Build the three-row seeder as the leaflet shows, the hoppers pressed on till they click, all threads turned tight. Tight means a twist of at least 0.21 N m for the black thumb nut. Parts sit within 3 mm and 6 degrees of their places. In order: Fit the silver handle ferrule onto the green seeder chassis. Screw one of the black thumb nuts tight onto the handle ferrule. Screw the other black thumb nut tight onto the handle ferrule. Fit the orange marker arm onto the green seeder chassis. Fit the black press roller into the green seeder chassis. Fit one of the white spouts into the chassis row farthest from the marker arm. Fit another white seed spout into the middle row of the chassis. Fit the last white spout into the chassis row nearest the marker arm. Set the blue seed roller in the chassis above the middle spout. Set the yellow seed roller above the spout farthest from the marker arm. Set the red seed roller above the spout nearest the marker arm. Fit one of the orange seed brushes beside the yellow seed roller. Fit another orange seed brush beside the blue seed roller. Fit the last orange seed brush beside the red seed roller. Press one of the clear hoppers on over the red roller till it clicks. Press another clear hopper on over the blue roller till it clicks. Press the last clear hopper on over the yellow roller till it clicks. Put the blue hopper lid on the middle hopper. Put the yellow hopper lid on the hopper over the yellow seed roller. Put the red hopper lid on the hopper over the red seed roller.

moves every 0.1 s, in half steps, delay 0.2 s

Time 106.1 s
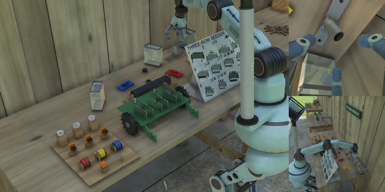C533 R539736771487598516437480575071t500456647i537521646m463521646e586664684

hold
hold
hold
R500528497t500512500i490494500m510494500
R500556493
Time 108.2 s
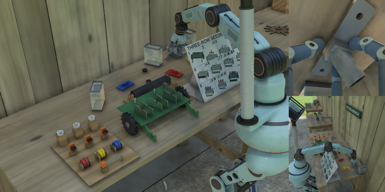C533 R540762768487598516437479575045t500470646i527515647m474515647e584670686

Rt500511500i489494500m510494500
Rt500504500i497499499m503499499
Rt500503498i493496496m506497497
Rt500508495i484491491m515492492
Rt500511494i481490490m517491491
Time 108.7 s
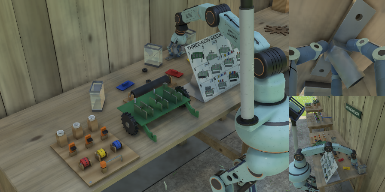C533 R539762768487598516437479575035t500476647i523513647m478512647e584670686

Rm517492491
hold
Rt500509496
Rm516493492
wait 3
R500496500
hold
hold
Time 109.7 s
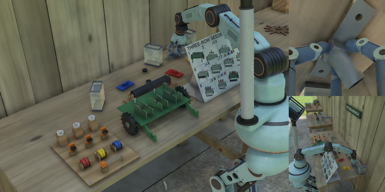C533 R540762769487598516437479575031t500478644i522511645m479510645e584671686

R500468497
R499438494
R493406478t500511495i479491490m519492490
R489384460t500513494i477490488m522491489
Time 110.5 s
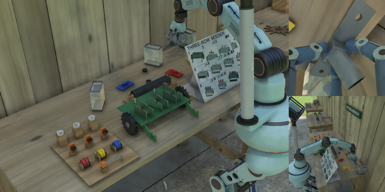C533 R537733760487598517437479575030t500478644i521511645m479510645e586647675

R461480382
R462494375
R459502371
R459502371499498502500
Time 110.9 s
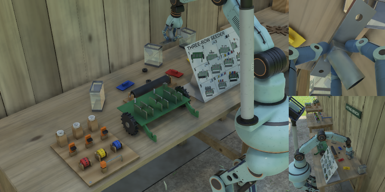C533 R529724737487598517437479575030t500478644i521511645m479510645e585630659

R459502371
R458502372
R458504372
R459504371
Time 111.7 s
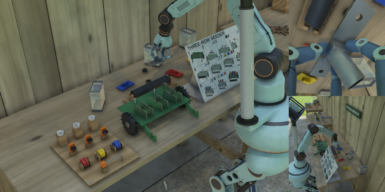C533 R511727680486598517437478574030t500478644i521511645m479510645e583618634

R459502371
R460504373
R460504373
R460504373
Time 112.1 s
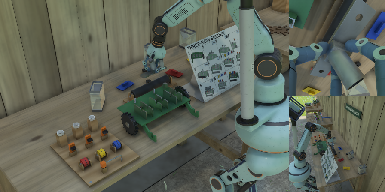C533 R502728652486598517437478574030t500478644i521511645m479510645e579617625

R466508392i475490487m525491487
R476510424
R487506459
R496500488
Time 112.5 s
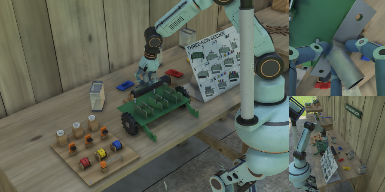C533 R494730627486598517437478574030t500478644i521511645m479510645e573619617

hold
hold
R500498500
hold
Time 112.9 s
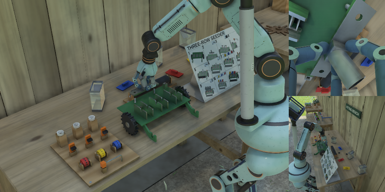C533 R493730624486598517437478574030t500478644i521511645m480511645e572620616

R500500500
hold
hold
hold
R501512496t500513494i474490486
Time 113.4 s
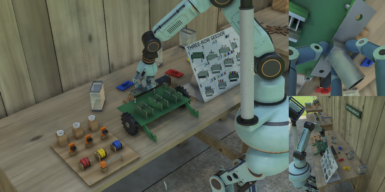C533 R492731624486598516437478574030t500478644i521511645m480511645e572620616

R500524493498502499500
R501518496
R500508500
R502512501
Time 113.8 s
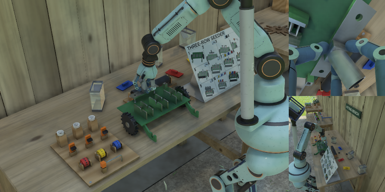C533 R492734623487598516437479575030t500478644i521511645m479510645e570621616

R500520500
R500530500
R500534500
R501520498
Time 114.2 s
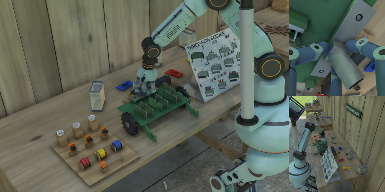C533 R492739623487598516437479575030t500478644i521511645m479510645e568623616

R501504498
hold
hold
R500502500t500507497i486495494m514495494
Rt500501500i499500500m501500500
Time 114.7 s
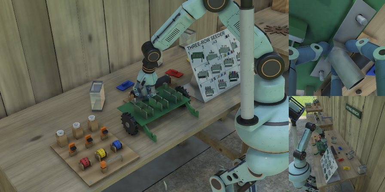C533 R492742623487598516437479575031t500478644i522512646m479511645e566625616

Rt500498500i502501500m498501500
Rt500496500i503502500m497502500
Rt500492501i505503500m494504500
Rt500491502i506505501m493505501
Ri504503500
Rt500495501i502502500
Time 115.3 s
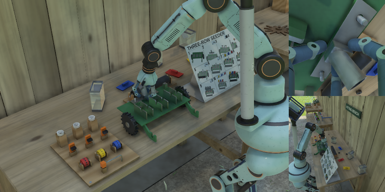C533 R492742623487598516437479575046t500470646i528516646m472515646e566625616

R500488500t500495501i501501500
R500464500t500495501m500501500
R500432503t500498500
R500402503t500501500
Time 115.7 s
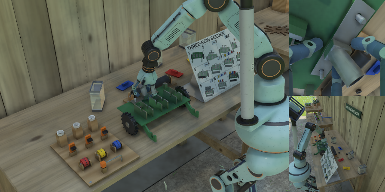C533 R492739623487598516437479575052t500466647i529517646m471517646e568623616

R500408524498506499500t500501500
R499442560496518499500
R497480594493526500500
R499514615491532499500
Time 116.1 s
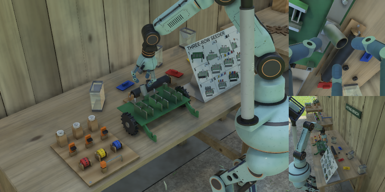C533 R492721632488598515444481581052t500466646i529517646m471517646e576618618

R501536623491536499500
R500544625493536500500
R499544622493536500500
R499544622493536500500
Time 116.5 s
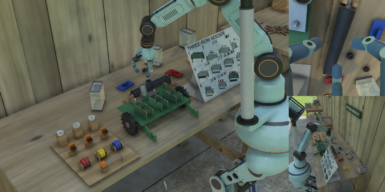C533 R493727655492599511464487592052t500466646i529517646m471517646e571623629

R501544623493536500500
R501546623494536498500
R501544623494534498500
R499544622494534498500
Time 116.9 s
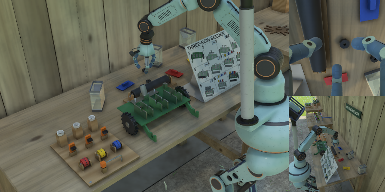C533 R493737682495600506491494599052t500466646i529517646m471517646e565635643

R500544620494536498500
R499544622495536497500
R500540610497532498500
R499532588498526499500
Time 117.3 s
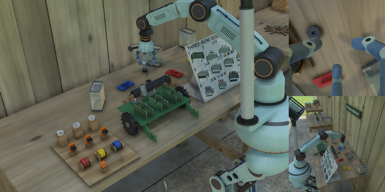C533 R493746709499600501518499598052t500466646i529517646m471517646e560657659

R498520558498516499500
R500510524
R499500504
hold
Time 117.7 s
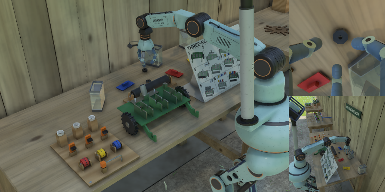C533 R493751722500600499531501595052t500466646i529517646m471517646e558675666

hold
hold
R493500503506506512500
R489498502511510523500
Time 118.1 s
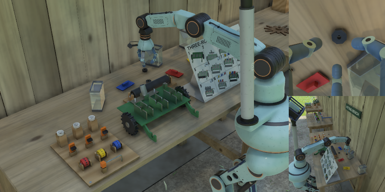C533 R493751722500600500531500595052t500466646i529517646m471517646e558674666

R496496499508506516500
hold
hold
hold
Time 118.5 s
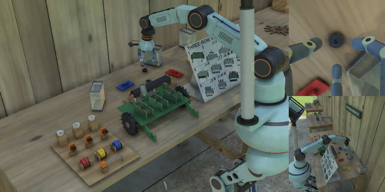C533 R492751722490599505535499594052t500466646i529517646m471517646e561664665

R500532500t500505500i496498500m504498500
R500562500499500502500
R499550502t500505500m504498500
Rt500503500i496498500m503498500
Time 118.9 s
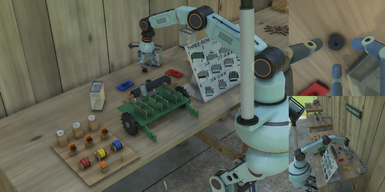C533 R491758722489599505535499594046t500470646i527516646m473516646e560667665

Rt500503499i496498499m503498499
Rt500501500i498499500m502499500
R498502499t500503499i497498499m503498499
R498516499t500501500i499499500m501499500
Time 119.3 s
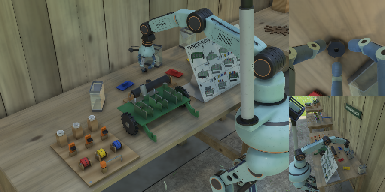C533 R491759722489599505535499594038t500473646i523514646m477514646e560668666

R500528500t500504499i495497499m505497499
R500520500t500499501i501501501m499500501
Rt500498501i502501501m498501501
hold
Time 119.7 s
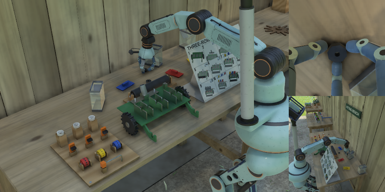C533 R491763722489599505535499594032t500476646i520512645m480512645e559670666

Rm496502501
Rt500506500i495497500m502498501
Rt500512500i490494500m508495501
Rt500512500i490494500
R500504500t500501499i498499499m502499500
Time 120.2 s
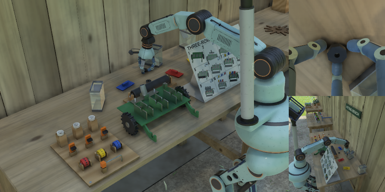C533 R491763722489599505535499594028t500478647i519511647m481511646e559670666

Rt500503497i495497496m504498497
Rt500507496i491494494m508495495
Rt500509496i488494494m510494495
Ri489494495
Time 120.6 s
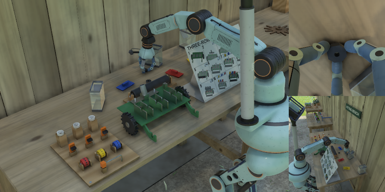C533 R491763722489599505535499594027t500479647i519511647m481511646e559670666

hold
hold
R500476497
R501450488500498500500
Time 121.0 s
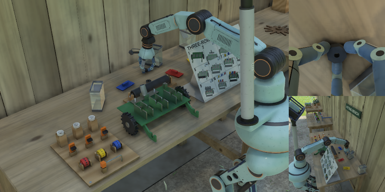C533 R491763722489599505535499594026t500480646i518511646m482511646e559670666

R505442455500492500500
R511450415500486500500
R515454386501482498500
R516458374500480497500
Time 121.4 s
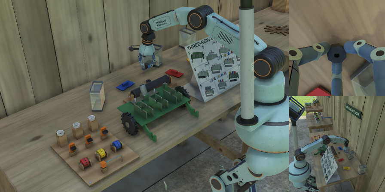C533 R492754715489599505531499595026t500480646i518511646m482511646e562655660

R517460370498480496500
R518462371497480498500
R518462371498480499500
R518460368498478499500
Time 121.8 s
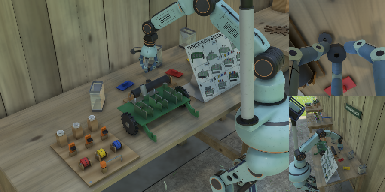C533 R496745688489599503516498599026t500480646i518511646m482511646e567636646

R517462370497480498500
R517464370497480498500
R516464374497480498500
R515470378497480498500
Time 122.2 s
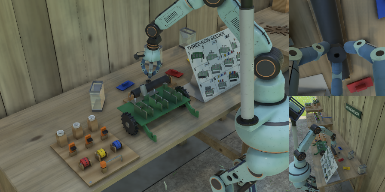C533 R500736658489599501500499600026t500480646i518511646m482511646e574623632

R511494405498484499500
R508516437498490499500
R502516470
hold
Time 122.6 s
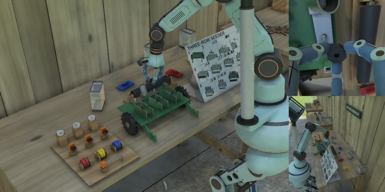C533 R503733635490599500487499599026t500480646i518511646m482511646e577618624

R500500500
hold
R500502500
R500506497
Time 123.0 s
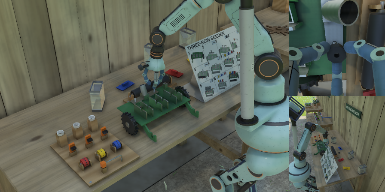C533 R503734633490600499486500599026t500480646i518511646m482511646e577618624

R501508496498498499500
R501508498
R502510501
R500520500
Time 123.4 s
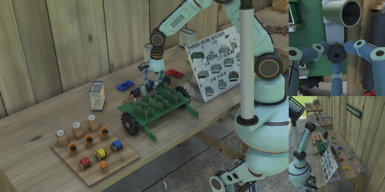C533 R503735632491600498486501599026t500480646i518511646m482511646e576619624

R500530500501504498500
R500522500500520500500
R500506500500536500500
R501502498500544500500i490495496m510493495
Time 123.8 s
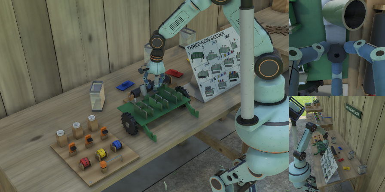C533 R503740632491600499489500599026t500480646i518510646m482511646e573621625

R500502500500544500500
R500502500500526500500
hold
R500502500500502500500
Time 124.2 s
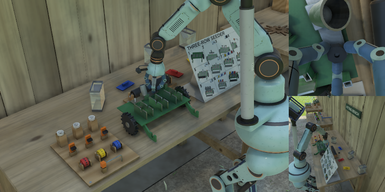C533 R504740633491600501519500598026t500480646i518510646m482511646e573621624

hold
hold
Rt500506498i492497497m507495497
Rt500502499i497499499m502498499
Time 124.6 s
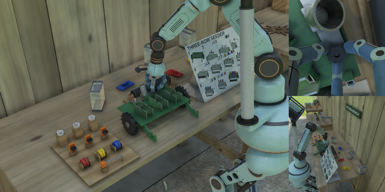C533 R504740633491600502521500598028t500479647i519511646m481512646e573621624

Rt500499500i501500500m499501500
Rt500497500i503502500m497502500
Rt500495500i504503500m496502500
Rt500482500i515509500m485508500
hold
Ri510506500m489506501
hold
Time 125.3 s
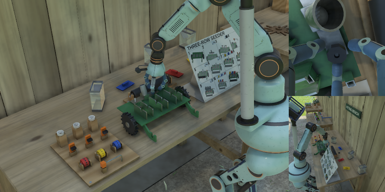C533 R504741633491600502521500598055t500464647i531517647m470518646e573621624

hold
R500500500500496500500
R500498500501472496500
R500498500502448494500
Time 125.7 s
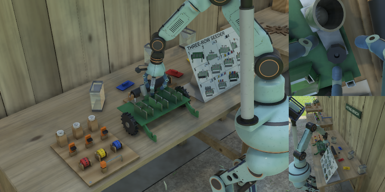C533 R504741633491600502520500598064t500460647i534520646m466520647e573621624

R500500500501438491500
R500498500501436491500
R500498500501436491500
R500500500500442493500
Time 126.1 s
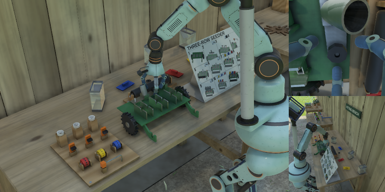C533 R504740633497600500476500597064t500460647i534520646m466520647e571622624

R497500505501466496500
R492500511501488498500
R491500516
R492500514
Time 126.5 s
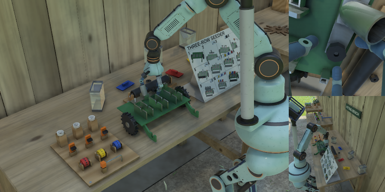C533 R503740634501600500450500586064t500460647i534520646m466520647e570624625

R492500511
R491500509500500500500
R483502507
R472502505
